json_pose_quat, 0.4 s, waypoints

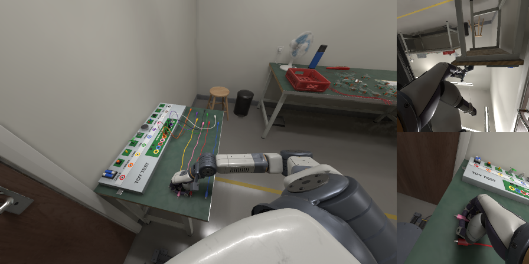R 369 -80 745, -23 25 -94, 73 68 1, 1, tips 18 33 106, 19 56 107, 6 43 73, -10 41 65, -22 39 59. L 92 278 676, 68 -20 70, -24 85 47, 96, tips 15 12 123, 21 -106 124, 4 -106 125, -13 -107 122, -28 -104 102. Base. Head -30 44. Camera 121 -40 1375, 62 -35 -70, -50 -87 0
{"right": {"position": [0.369, -0.080, 0.745], "rotation": [0.158, -0.394, -0.903, -0.072], "gripper": 0.001, "thumb": [0.018, 0.033, 0.106], "index": [0.019, 0.056, 0.107], "middle": [0.006, 0.043, 0.073], "ring": [-0.010, 0.041, 0.065], "little": [-0.022, 0.039, 0.059]}, "left": {"position": [0.092, 0.278, 0.676], "rotation": [0.900, 0.186, 0.338, 0.202], "gripper": 0.096, "thumb": [0.015, 0.012, 0.123], "index": [0.021, -0.106, 0.124], "middle": [0.004, -0.106, 0.125], "ring": [-0.013, -0.107, 0.122], "little": [-0.028, -0.104, 0.102]}, "base": [0.000, 0.000, 0.000], "head": [-0.519, 0.776]}

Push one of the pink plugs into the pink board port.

{"right": {"position": [0.369, -0.080, 0.749], "rotation": [0.158, -0.394, -0.903, -0.069], "thumb": [0.018, 0.043, 0.101], "index": [0.020, 0.048, 0.103], "middle": [0.006, 0.043, 0.068], "ring": [-0.010, 0.041, 0.060], "little": [-0.020, 0.040, 0.054]}, "left": {"position": [0.093, 0.278, 0.676]}, "head": [-0.517, 0.776]}
